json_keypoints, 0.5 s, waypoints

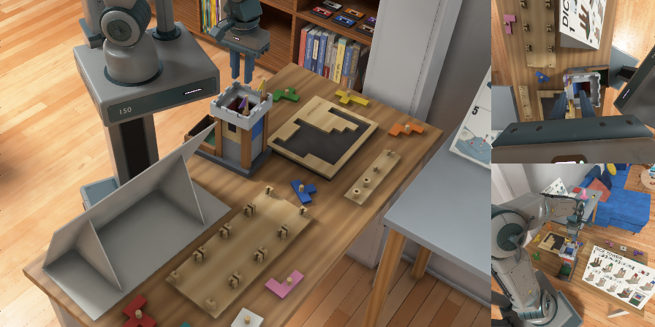R 434 157 309, 3 -3 -100, -86 -51 -1, 24. Base. Camera 1383 -311 1079, -63 32 -71, 44 90 1
{"arm": {"points": [430.8, 159.9, 428.4, 452.9, 167.8, 308.7, 415.4, 145.4, 308.3]}, "base": [0.0, 0.0, 0.000]}

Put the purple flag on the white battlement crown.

{"arm": {"points": [381.8, 135.6, 451.1, 403.2, 144.0, 331.4, 365.7, 121.7, 331.0]}, "base": [0.0, 0.1, 0.000]}
